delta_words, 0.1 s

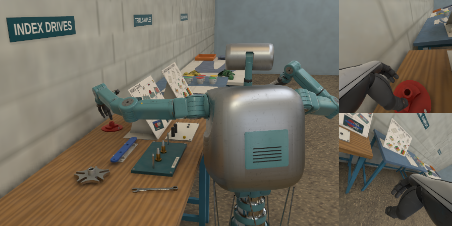R 591 486 1850, 0 100 0, -43 0 90, 34, tips 15 23 125, 24 72 126, 7 72 126. L -363 555 1814, 27 94 20, 60 0 -80, 56, tips 15 -11 124, 24 -82 126, 6 -82 125. Base. Camera 632, -1 29 96, 100 2 0

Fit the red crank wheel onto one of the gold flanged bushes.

Rt500500500i500500500 L right 1 down 2 close 2t500498500i500502500m500502500 B500500500
